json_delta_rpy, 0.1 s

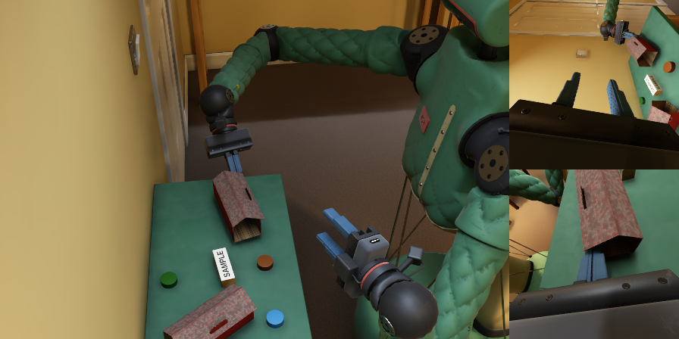R 627 -19 41, -14 76 -63, 98 17 -1, 0. L 508 376 253, 37 -93 0, 19 8 -98, 45. Camera 720 1082 1008, -9 -76 -65, -99 15 -3

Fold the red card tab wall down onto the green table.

{"right": {"position": {"x": -0.2, "y": 0.0, "z": -4.2}}, "left": {"position": {"x": 0.2, "y": 0.1, "z": -0.3}}}
